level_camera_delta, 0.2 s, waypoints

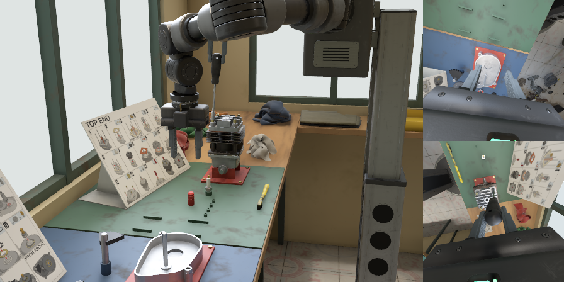R 15 199 1659, -6 100 8, -98 -8 16, 32. L -68 373 1174, 0 100 1, 97 0 -23, 52. Base. Camera 1435, 0 28 96, 100 1 0

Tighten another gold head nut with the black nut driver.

R500501500500506502468 L500500500 B500500500
